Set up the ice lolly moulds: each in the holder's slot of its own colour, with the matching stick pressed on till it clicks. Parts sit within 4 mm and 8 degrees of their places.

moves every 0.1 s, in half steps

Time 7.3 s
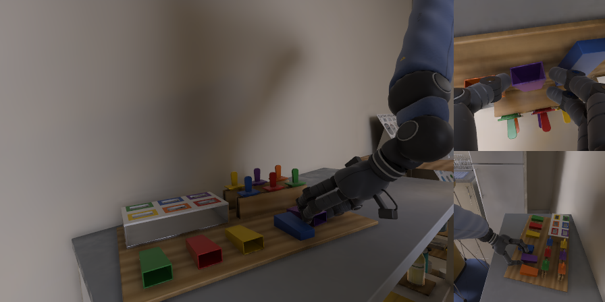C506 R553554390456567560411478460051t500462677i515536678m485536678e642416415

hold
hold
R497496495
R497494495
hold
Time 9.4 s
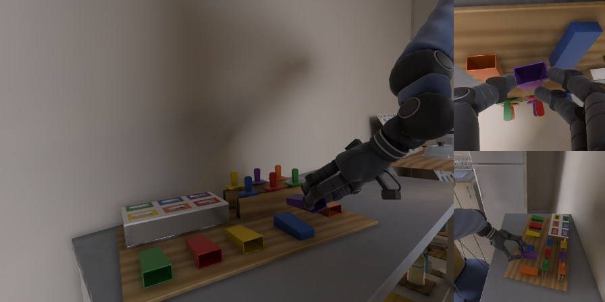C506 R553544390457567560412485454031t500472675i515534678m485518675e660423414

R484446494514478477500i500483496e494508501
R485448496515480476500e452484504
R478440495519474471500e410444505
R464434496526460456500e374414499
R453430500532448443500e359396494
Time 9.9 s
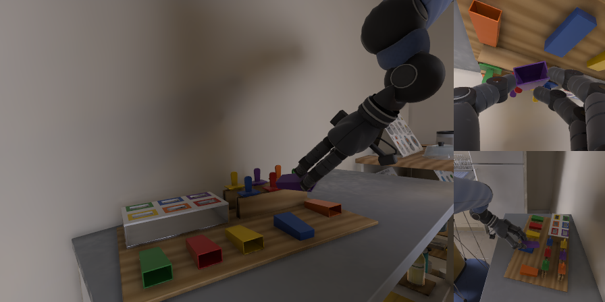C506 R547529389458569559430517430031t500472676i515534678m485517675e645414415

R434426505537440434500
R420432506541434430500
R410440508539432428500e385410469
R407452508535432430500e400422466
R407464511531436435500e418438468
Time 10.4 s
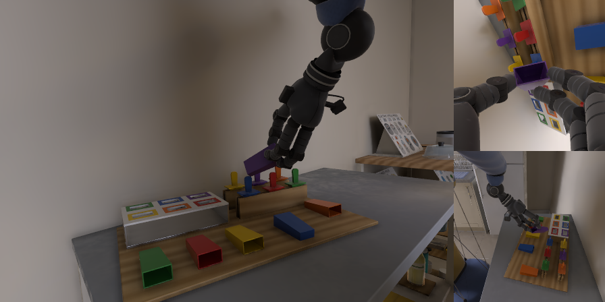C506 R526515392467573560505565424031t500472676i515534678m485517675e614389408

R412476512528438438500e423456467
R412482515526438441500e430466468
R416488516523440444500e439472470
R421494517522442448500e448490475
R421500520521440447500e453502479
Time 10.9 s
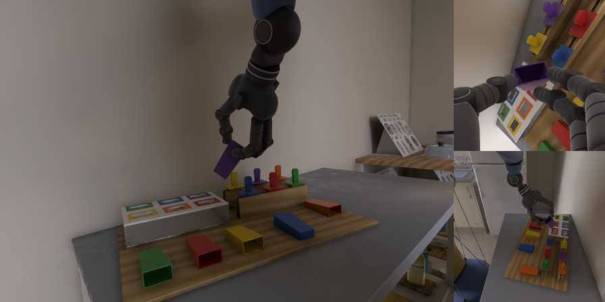C506 R504512397473575560572557460031t500472676i515534678m485517675e595380400

R421506523521440444500e447506476
R420514527521438444500e438502469
R415526533519438446500e433504465
R421534538518442450500
R438536540514458465500
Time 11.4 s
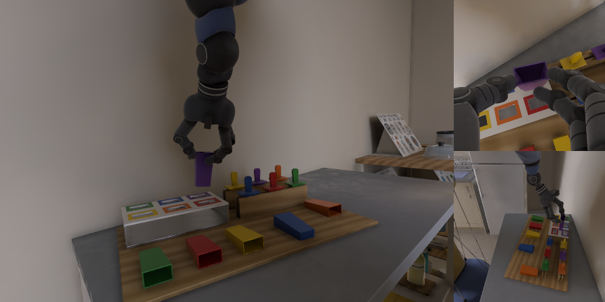C506 R483519406479577560598516513031t500472676i515534678m485517675e577381391

R459536534507476482500
R482524521
R498508506500498500500
hold
R501496496
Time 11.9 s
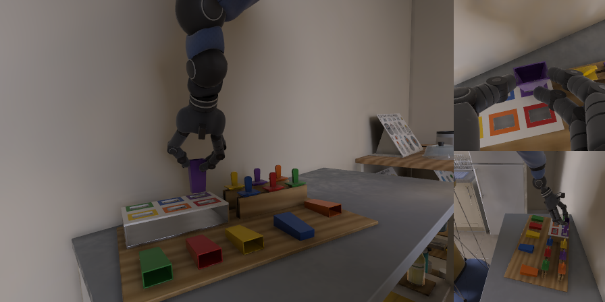C506 R480523410479578560597511520031t500472676i515534678m485517675e574384389

hold
R497500500
R496504505497500500500
R497518503e511534515
R497534500498500499500e512562520
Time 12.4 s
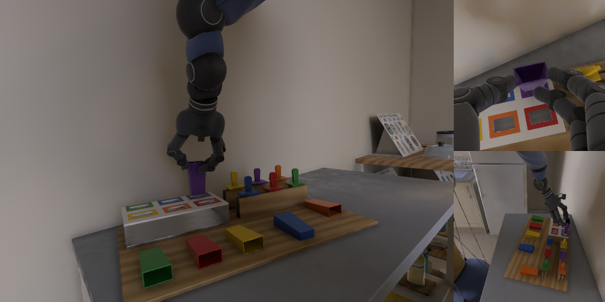C506 R479526411479578558597511519031t500472676i515534678m485517675e575387391

R500550497e507568516
R500554497
R500546497
R499532494
R499514494
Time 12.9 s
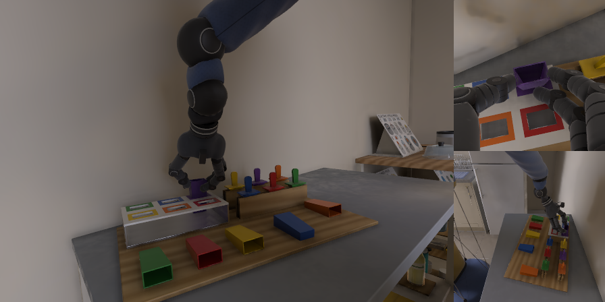C506 R479538411480579558598511519031t500472676i515534678m485517675e574399392

hold
hold
R501498498t500509498i500486497
Rt500503499i500494499
R501496498t500499500i500501500m500501500
R501494498t500498500i500502500m500502500
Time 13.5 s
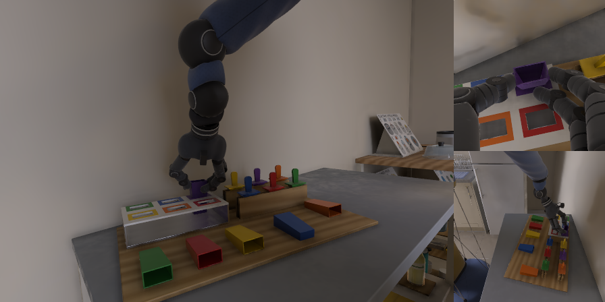C506 R479538411480579558598511519032t500471676i515534679m485517675e574399392

R504478493t500497500i500503500m500504500
R509460486499502502500t500496500i500504500m500505500
R522446480492512506500t500493500i500506500m500514502
R540442474483528514500i500503499m500515502
R555452468470552527500i500499499m500513502
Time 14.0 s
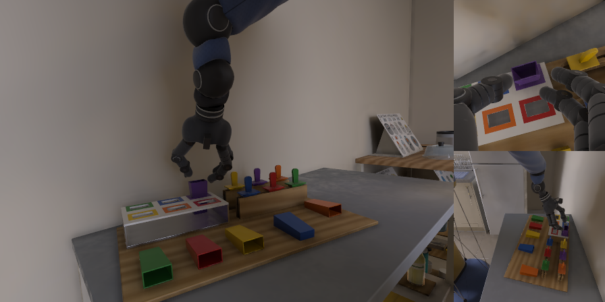C506 R484529407481581556598517510048t500464676i515540678m485529676e581393396

R566464471458576535500i500496499e588512547
R570476472452590536500i500497500m500504501e589526546
R570484472453596531500e588536542
R571490471454600527500e587548539
R571496471455602520500e584546534
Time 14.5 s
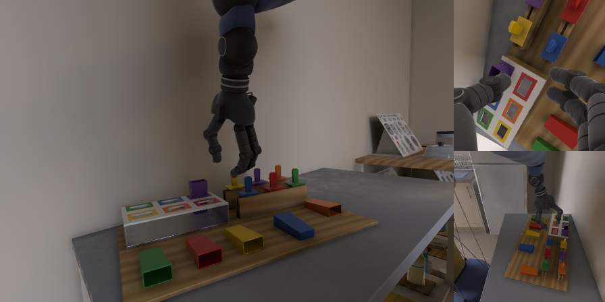C506 R502523400488594533565533431051t500463676i515537678m485536678e604399407

R571502471457604514500
R570508472460604508500
R569518474462604502500
R567524475464604496500
R562534476468602489500e520462504
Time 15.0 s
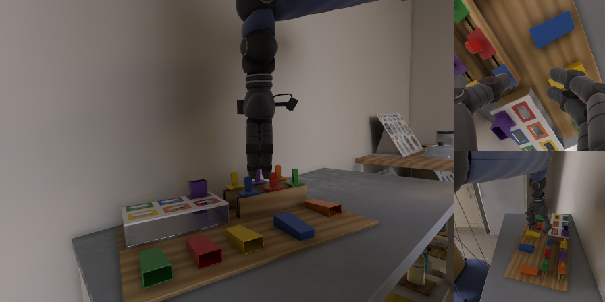C506 R521526393499600505478504402051t500463676i515537678m485536678e623413412

R555542478469602484500e506446499
R545546483473600480500e506484499
R543568483474598475500e509546505
R528566495481576479500e503556503
R515560497489546485500
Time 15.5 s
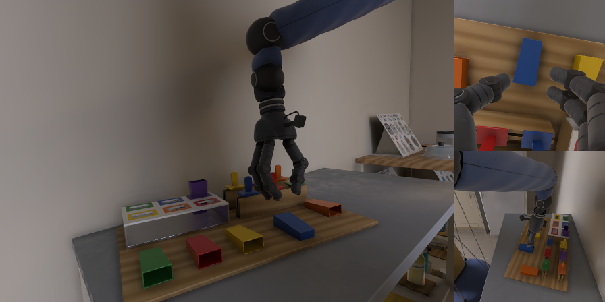C506 R532540389508597479412497452052t500462676i515537678m485536678e625411413

R508544494494520492500
R499514494
hold
hold
R500516500
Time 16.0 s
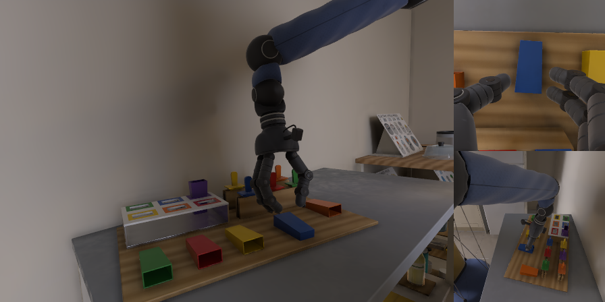C506 R533546388509596475408498461052t500462676i515537678m485536678e624416413

R499536502502502501500
R497542500
R497532500
R500518497
R500504497
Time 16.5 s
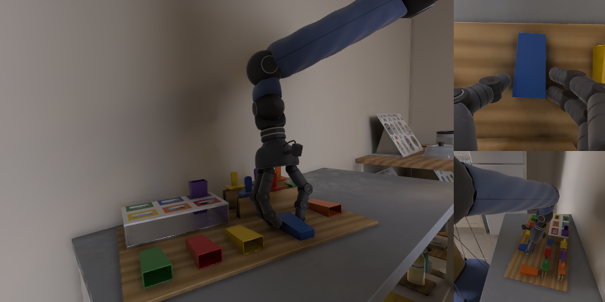C506 R533555388509596475408498461052t500462676i515537678m485536678e623422412

hold
hold
Rt500503500i500496500m500496500
Rt500510500i500489500m500489500
Rt500503500i500498500m500498500
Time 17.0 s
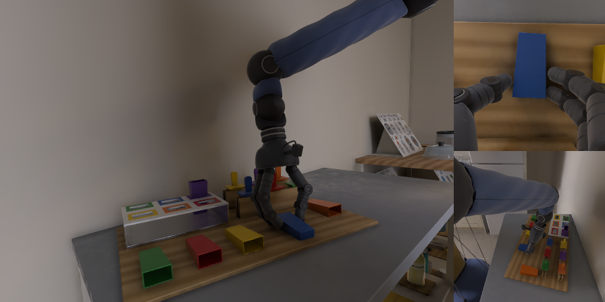C506 R533555389508597475408498461045t500466676i515533678m485533678e623422412

Rt500501500i500498500m500498500
Rt500503499i500498499m500497499
R501498498t500509498i500492498m500492498
R501496498t500515496i500489497m500488497
R500490497t500515496i500489497m500488497
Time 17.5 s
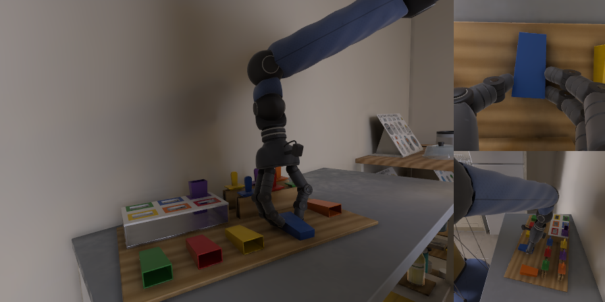C506 R533554389508597475408498461040t500468676i515530677m485531678e623422412

R499470494
R494448492504500501500i500489498e503468503
R472424487519498508500
R444408482536498517500
R419408485552498525500e470430493
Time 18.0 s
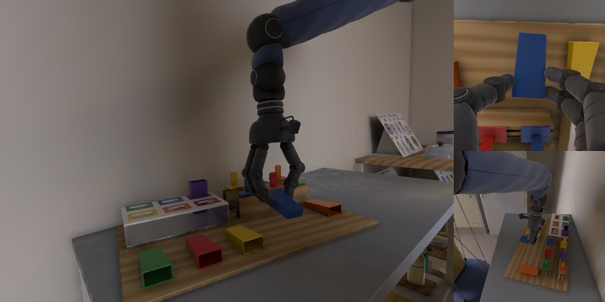C506 R525538387500600493408497460040t500468676i515530678m485531678e624412413

R404422490561498530500e440432484
R392434496567498532500
R388446500568498534500
R387460505567498532500e374480455
R389468509565498531500e358490442
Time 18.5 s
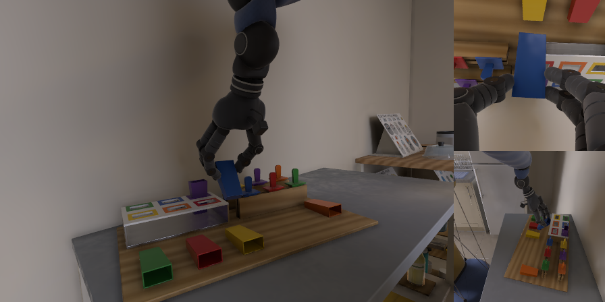C506 R497523390473584548410496457040t500468676i515530678m485531678e600398405

R393480515564500530500e364524438
R397490518562500528500e365550431
R397502526561500527500
R397518536560500524500
R409530541552498522500
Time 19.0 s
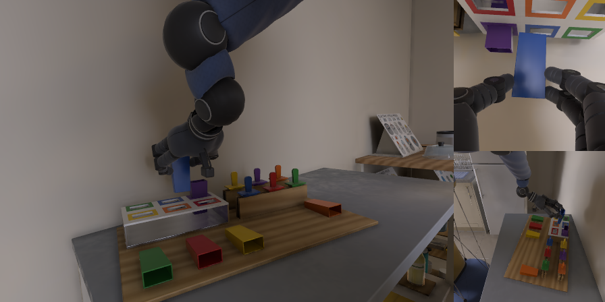C506 R469522398458542581411498455040t500468676i515530678m485531678e566409387

R435536537534498515500e455584460
R468530528518500507500e492562494
R496516515
hold
R504500498
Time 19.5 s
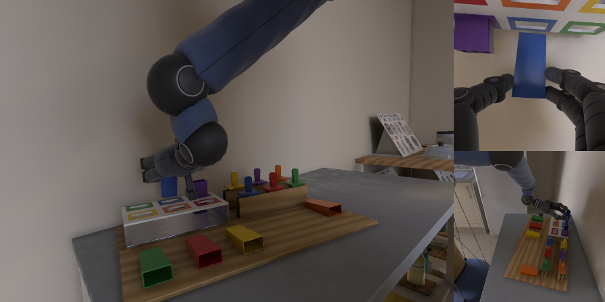C506 R463527403456531585411499454040t500468676i515530678m485531678e560422383

hold
hold
R503500497500500497500e508504506
R504508495498500496500e518518513
R504526495e521536512
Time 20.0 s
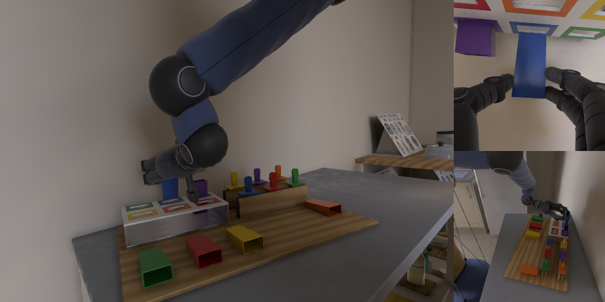C506 R463529403457532584411501455040t500468676i515530678m485531678e562424384

R503540497e518542507
R503550497e515542504
R500546497e513534503
R499538494e506522499
R501522496e498504496
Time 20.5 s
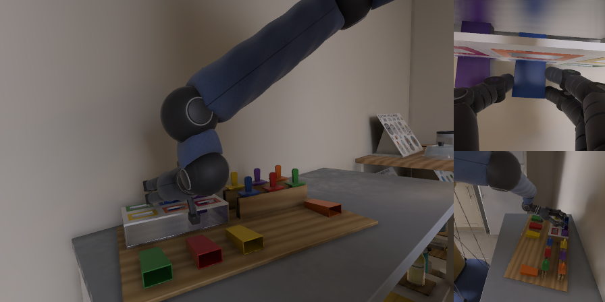C506 R463541403458532585411501455040t500468676i515530678m485531678e567436386

Re497494497
hold
hold
hold
Rt500508498i500494499m500494499
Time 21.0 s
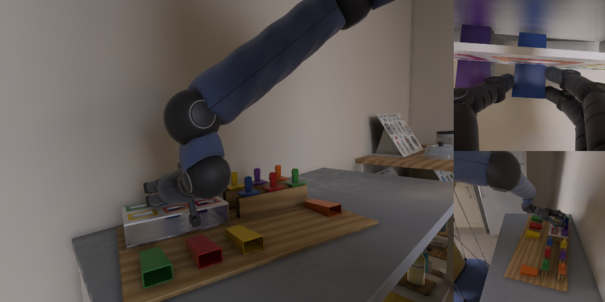C506 R463541403457532584411500454040t500468676i515530678m485531678e567436386

Rt500501500i500499500m500499500
Rt500499500i500501500m500501500
Rt500497500i500503500m500502500
Rt500497500i500504500m500504500
Rt500497500
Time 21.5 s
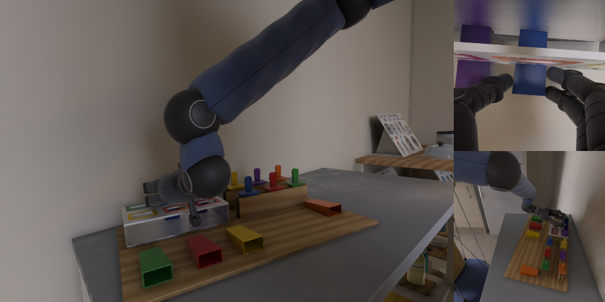C506 R463541403457532584411500454047t500465676i515534678m485534678e567436386

Ri500503500
Rt500498500
R502490491
R508476481
R519460471t500499500e549542525
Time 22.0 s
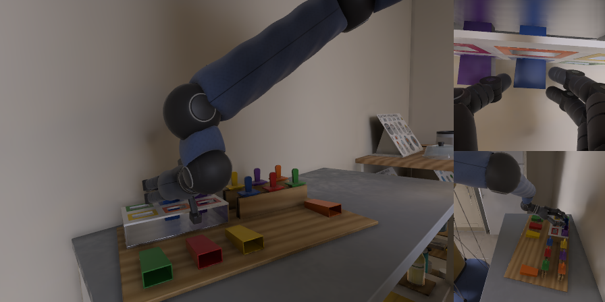C506 R464538401457532584411501454051t500463676i515536678m485536678e569438387

R538450467e594584540
R564452470497502500500e626616543
R588460479493502502500e639616533
R602470484490502502500e649602528
R611478489489502504500e651578522
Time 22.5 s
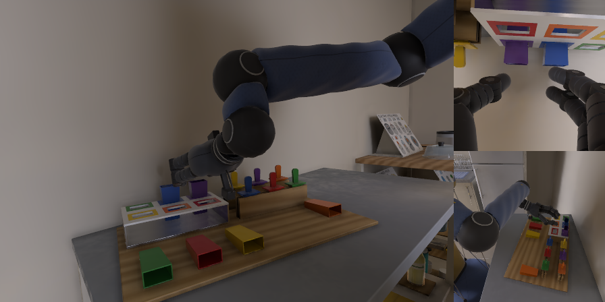C506 R484528396458539582410497456051t500462676i515536678m485536678e604468395

R619486492486502504500e651554522
R622492495486502504500e651526522
R625494497485504503500e652518518
R626500499485504503500e647512508
R629506501483504502500e645506504
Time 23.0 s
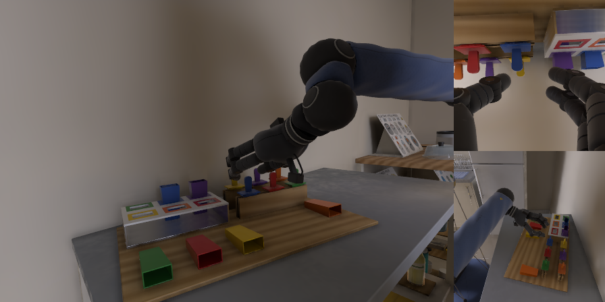C506 R517528396459550576409488459051t500462676i515536678m485536678e645483396

R630510504483504502500e641484506
R631512505482504500500e635452516
R615514505483504502500e609410531
R597516505484504500500e592384540
R580516507487504500500e583378535
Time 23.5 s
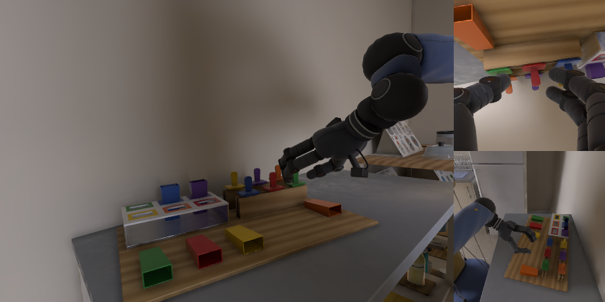C506 R547533398461560570408482464051t500462676i515536678m485536678e677470400

R576520503488504498500e582384527
R570522504488502498500e574390520
R566524503490500499500e570396509
R561526504490500499500e562408507
R553534502492502501500e536420510
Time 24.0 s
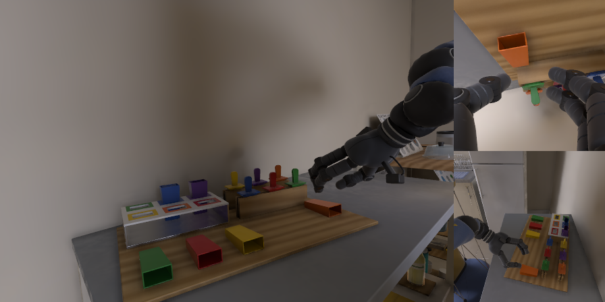C506 R565540399463565566408479468051t500462676i515536678m485536678e695446403

R537540502e508434512
R523534501e502460510
Re501478506
R501500498
hold
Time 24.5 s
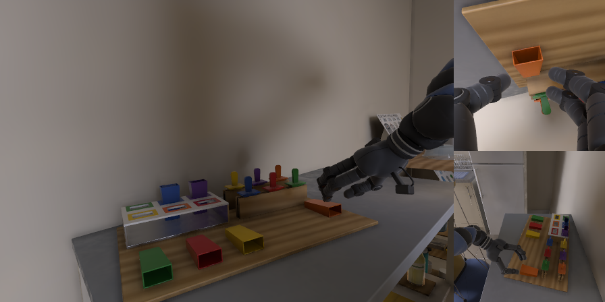C506 R569546400463566565407479469051t500462676i515536678m485536678e694437406

hold
R496512502
R491530508498500499500
R488540511
R489536509e499528494
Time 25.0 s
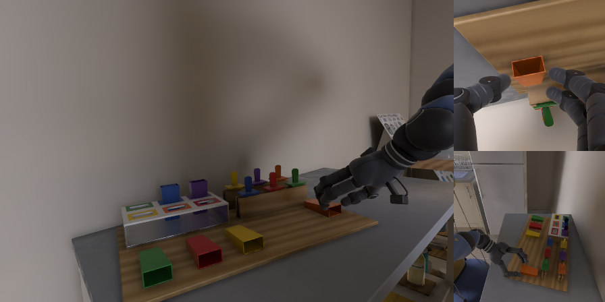C506 R567552402463567564407479469051t500462676i515536678m485536678e692439406

R494522508e511528491
Re514514493
hold
hold
hold
hold
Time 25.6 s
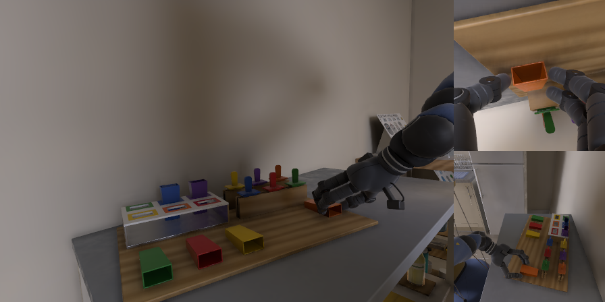C506 R567555403463567564407479469051t500462676i515536678m485536678e692442405

Rt500505500i500494500m500494500
Rt500511500m500490500
R503498497m500495500
Rt500501500i500494500m500495500
R501498498t500501499i500495498m500499499
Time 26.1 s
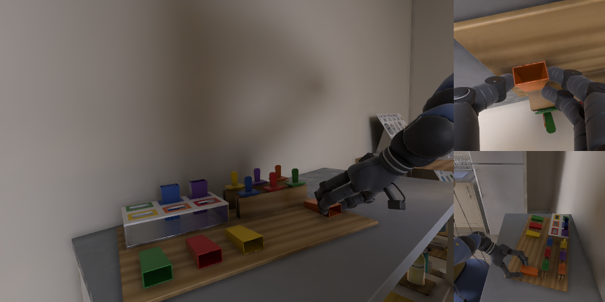C506 R567555403463567564407479469040t500468677i515532679m485528678e692442405

R501496498t500507497i500490497m500494498
Rt500515495i500489496m500491497
Rt500515496i500488497m500491498
R498492499i500487497
R498486499i500484496
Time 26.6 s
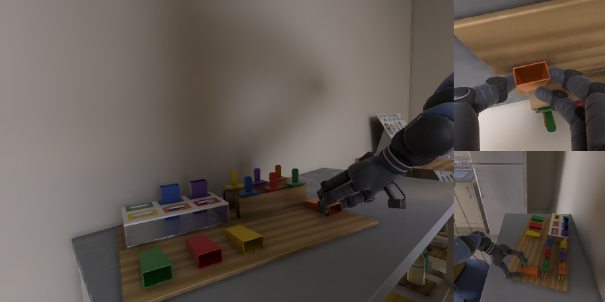C506 R568554403463567564407479469031t500472675i515534678m485519675e693442405

R499466494501498498500i500482496m500498500
R495448491501496496500t500512497
R487446487504492493500
R482458487506488487500e508530491
R475462487508486484500
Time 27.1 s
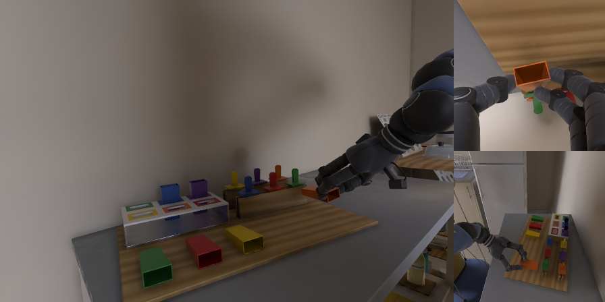C506 R565543401463568564409486461030t500472676i515534679m485517675e697445403

R477464486508486481500
R476464488508484481500t500510497
R479464488510484482500e444516511
R476468488510484482500i500483496m500501500e421490523
R473474488509484479500e403480531
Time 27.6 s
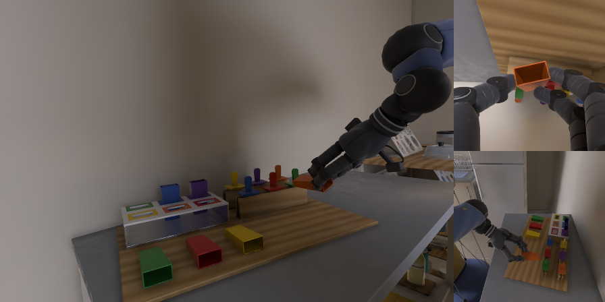C506 R559535398463568563415503447031t500472676i515534679m485517675e686451405

R471480491509484479500t500509497e403470529
R471482491509484479500
R472480490511482478500
R473482488509482476500t500512497i500481496m500498500e410452521
R472482487511482478500e397414526
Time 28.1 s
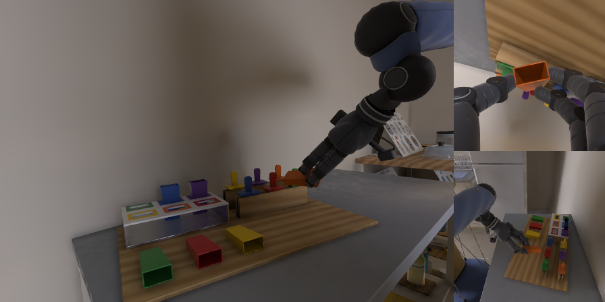C506 R552530396465569563428522435031t500472676i515533679m485517675e663443411

R469478487511482478500e390394523
R454474483514472467500t500511497i500484496e371384514
R440470481519462456500t500509497i500485496m500501500e358386504
R430466478520456451500t500507498i500486497m500503501e364394488
R415464474523446444500i500487497m500504501e365406481
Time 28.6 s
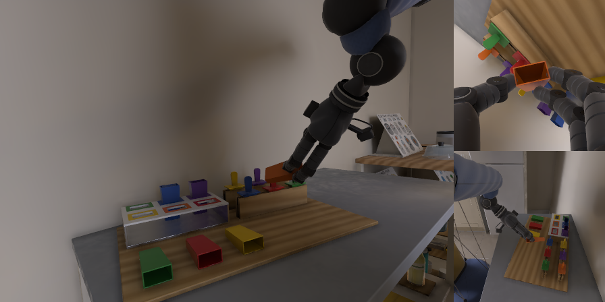C506 R538524392468571563464553423031t500472676i515533679m485518676e628415413

R399466471527434434500t500507498e371422470
R394466471525432432500i500486496e376422461
R400474474524436437500i500485496e393436460
R407476477522440443500t500508498i500484496m500499500e408452460
R410484480519442446500t500510497e412436453
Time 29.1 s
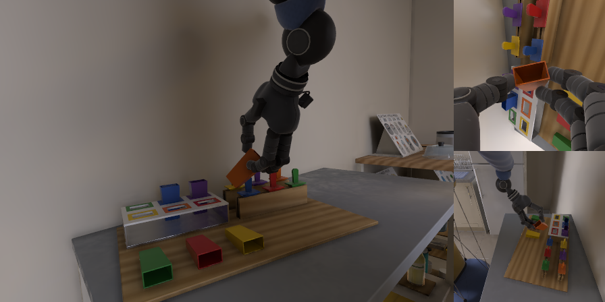C506 R513517386473574562543567439032t500471677i515533679m485520676e596396403

R408484483519440446500i500484496m500498499e411434447
R405488483519438446500e423460452
R405492486519438446500e435482459
R402498489519436443500e435488456
R399508496518436444500e433498455
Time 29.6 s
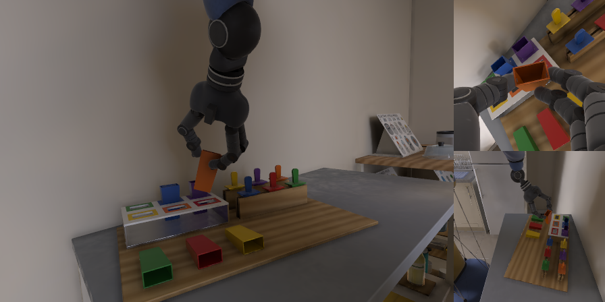C506 R487516384477576561592537489032t500471676i515533679m485518675e573385389

R392518504517438449500e433504452
R403526513513448459500e447528466
R428532521508468475500e473546488
R461530522503486490500
R487516513
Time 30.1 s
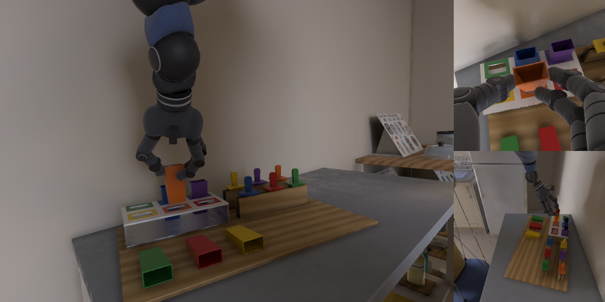C506 R468524388479577560597510521031t500471676i515533679m485518675e561391381

hold
R504496498
hold
hold
hold
R500500500
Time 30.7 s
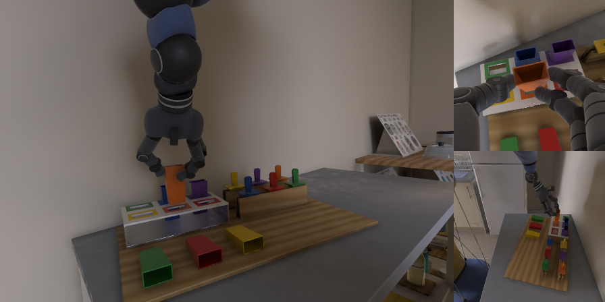C506 R469524388478577560597511521031t500471676i515533679m485518675e561391382

hold
R501498498
hold
hold
R500516497
R500536497499500502500
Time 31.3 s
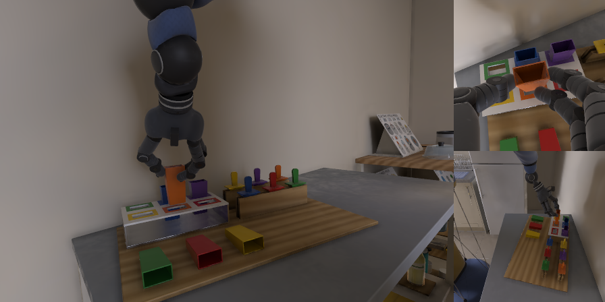C506 R469525389478577560597511521031t500471676i515533679m485518675e561392382

R501552496
R500554497e502560510
R499546494e510564513
R501532498e510554513
R501514498e508534509
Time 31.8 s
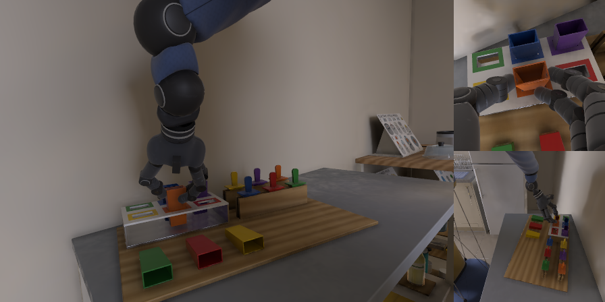C506 R469538389478577559597512520031t500471676i515533679m485518675e562405384

hold
hold
hold
hold
hold
Rt500505499i500492498
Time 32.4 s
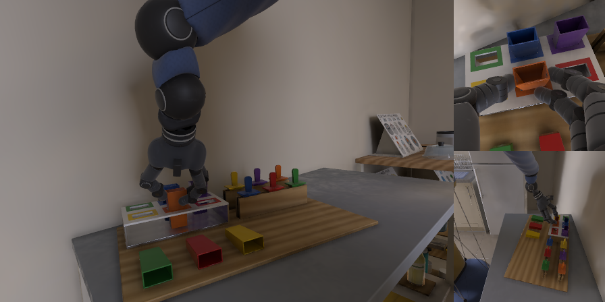C506 R469538388478577559597512521032t500471676i515533679m485518675e562407384

R501498498t500501500i500499500
R504496498t500498500i500501500m500502500
R504494498t500497500i500503500m500503500
R505478494t500496500i500504500m500505501
R504462485t500493499i500507499m500513501
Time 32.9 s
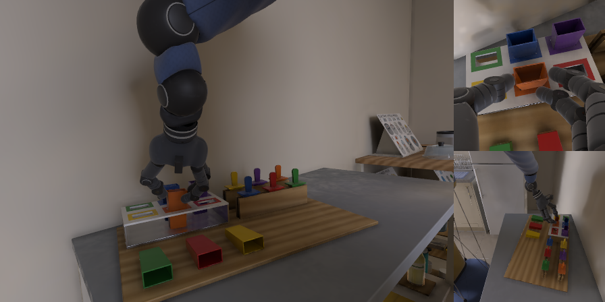C506 R470536388478577559597512521039t500467677i515537679m485521676e563406385

R507452464500496497500t500494500i500504499m500514502
R506458440502492491500i500500499m500512502
R503476406506482487500i500497499
R499502382508474481500i500497500m500504501
R498522371509468476500
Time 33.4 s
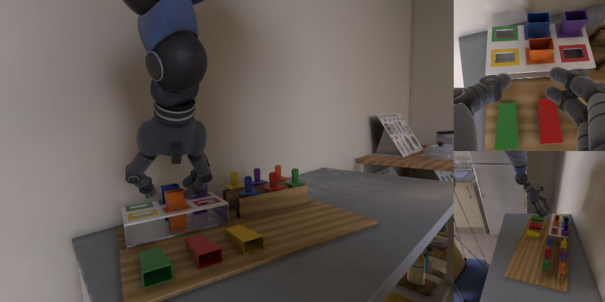C506 R471531367477577559593501536052t500462677i515537678m485535678e556400378

R495534371511468475500
R497542382509470476500
R498548397508474478500
R500546422506480484500e465566463
R501544446502488491500e492588491
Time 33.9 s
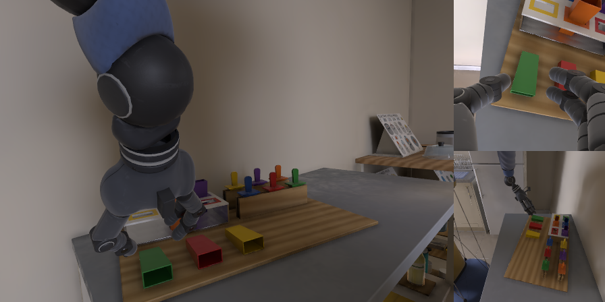C506 R470542341477578559581482556052t500462677i515537678m485536678e539409361

R502532473e506570502
R501514490500498500500e505534504
R501496498
hold
hold
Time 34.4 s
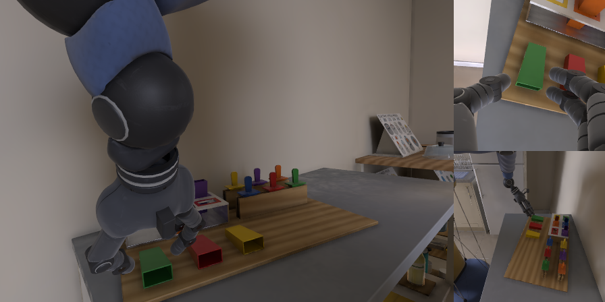C506 R470546338477578558580481557052t500462677i515537678m485536678e539418361

hold
hold
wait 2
R502516510
R502536520503498500500
R500542521
